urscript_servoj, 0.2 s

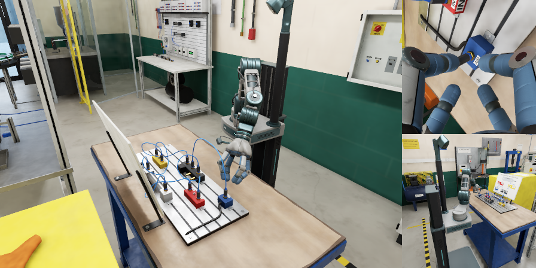R joints -53 -4 25 104 16 13 -118, 534 533 111, 55 34 -76, -83 34 -45, 40, tips 0 -30 158, 29 0 157, 0 29 157, -29 0 157. Torso joints 574. Base. Camera 1053 1200 706, -45 -78 -43, -87 50 -1
servoj([-0.9278, -0.0614, 0.4312, 1.8151, 0.2867, 0.2264, -2.0565])
rq_move(191)
set_thumb([0.000, -0.030, 0.158])
set_index([0.029, 0.000, 0.157])
set_middle([0.000, 0.029, 0.157])
set_ring([-0.029, 0.000, 0.157])
set_torso([0.574])
set_base([0.000, 0.000, 0.0000])

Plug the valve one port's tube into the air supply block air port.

servoj([-0.9669, -0.0798, 0.3223, 1.9872, 0.3605, 0.1078, -2.0093])
set_thumb([0.000, -0.030, 0.157])
set_middle([0.000, 0.030, 0.157])
set_ring([-0.030, 0.000, 0.157])
